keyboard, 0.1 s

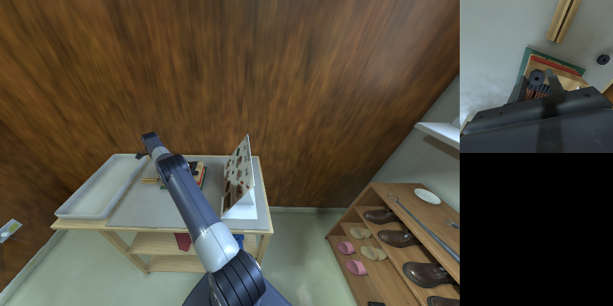R -397 640 650, 0 100 1, -57 -1 82, 42. Base. Camera 1566, 0 61 79, 100 0 0

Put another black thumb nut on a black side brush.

> d5 r12 w3 i3 e3 j2 z14
